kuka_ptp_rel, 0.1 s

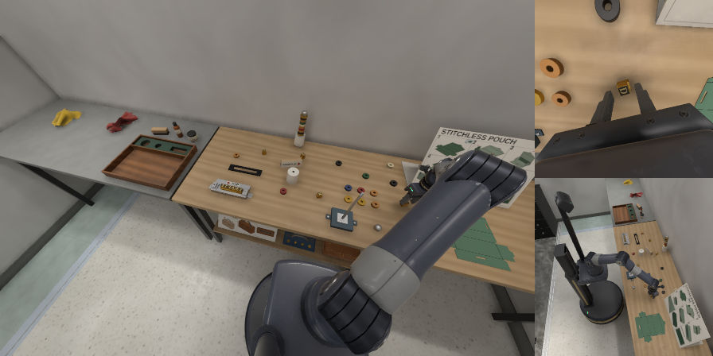R joints 36 67 53 0 60 -55, 550 -351 39, 1 0 -100, 32 -95 0, 40. Torso joints 528. Base. Camera 13 170 745, 58 14 -80, 24 -97 0

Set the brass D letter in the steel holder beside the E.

PTP_REL {A1 -0.05, A2 0.33, A3 -0.24, A4 0.01, A5 0.03, A6 -0.04}
GRIP(0.0)
